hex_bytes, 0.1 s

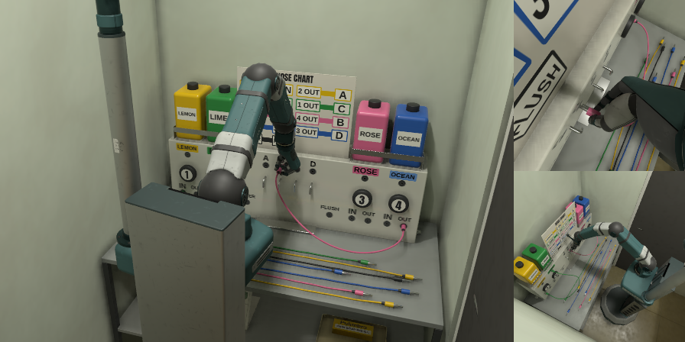R 93 822 1636, -47 75 47, 75 62 -24, 2, tips 15 35 124, 16 59 125, 7 45 63. Base. Camera 1072, 0 45 89, 100 -1 0

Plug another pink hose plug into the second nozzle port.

81E7F6805800800800FFF800800800800800800800800800800800800
